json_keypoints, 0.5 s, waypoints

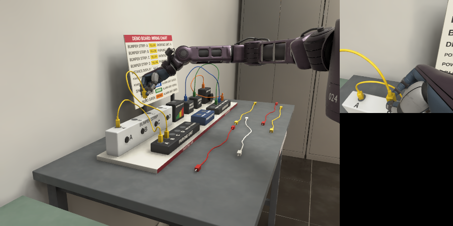R 553 -453 199, 34 59 -73, 82 -56 -8, 2, tips 13 28 104, 13 48 105, 5 38 52, -9 36 47, -19 35 43. Base. Camera 530 568 396, -6 -96 -26, -100 7 -1
{"arm": {"points": [512.7, -524.2, 287.0, 544.0, -446.7, 200.2, 562.2, -459.1, 198.5], "thumb": [12.7, 28.2, 104.0], "index": [13.3, 47.7, 105.5], "middle": [5.5, 38.0, 52.2], "ring": [-8.9, 36.2, 46.6], "little": [-18.7, 35.0, 43.0]}, "base": [0.0, 0.0, 0.000]}

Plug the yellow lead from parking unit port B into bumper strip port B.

{"arm": {"points": [557.7, -531.6, 235.2, 595.7, -446.8, 158.6, 613.0, -456.9, 158.6], "thumb": [15.6, 50.1, 94.9], "index": [18.2, 25.0, 94.6], "middle": [5.4, 38.1, 52.6], "ring": [-8.9, 36.4, 46.3], "little": [-18.4, 35.0, 43.0]}}
